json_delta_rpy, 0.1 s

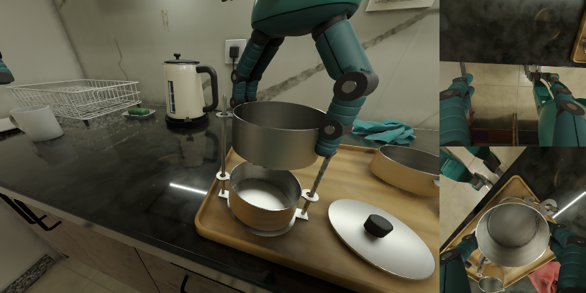R 376 13 1004, 0 -1 -100, 65 76 -1, 98, tips 0 -59 146, 12 56 147, -12 57 147. L 275 343 1065, 0 0 -100, 0 -100 0, 126, tips 0 75 145, 12 -74 147, -12 -74 147. Base. Head 18 30. Camera 194 27 1069, 82 26 -50, 30 -95 0

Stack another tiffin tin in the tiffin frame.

{"right": {"position": {"x": 0.0, "y": 0.0, "z": -2.8}, "grip": 0.66}}
